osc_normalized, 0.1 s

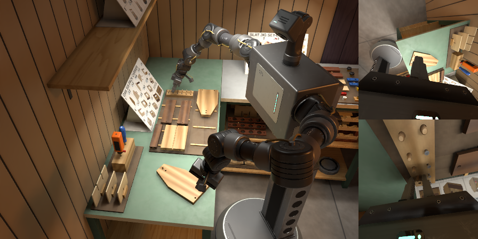R 337 -791 46, 34 -15 -93, 40 91 0, 20. L 500 223 309, 20 -23 -95, 63 -72 31, 0. Base. Camera 745 920 1264, -19 -74 -65, -96 27 -3

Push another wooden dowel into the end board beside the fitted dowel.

[0.000, 0.000, 0.000, 0.000, 0.000, 0.000, 1.00, 0.000, 0.000, 0.000, 0.000, 0.000, 0.000, 1.00, 0.000, 0.000, 0.000]
